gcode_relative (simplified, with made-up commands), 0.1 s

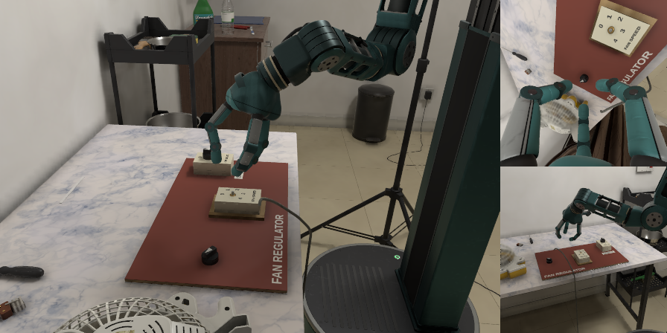R 432 322 862, 30 28 -91, -95 22 -24, 45, tips 0 -29 153, 27 16 153, -28 16 152. Camera 349 942 1186, 8 -88 -47, -100 -9 1

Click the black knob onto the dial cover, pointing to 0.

G91 G1 X4.0 Y14.8 Z3.3 A-2.1 B-1.5 C7.1 S36.3
M100 (thumb) 0.0 2.6 0.0
M100 (index) -3.1 -1.8 0.1
M100 (middle) -2.1 1.3 0.1
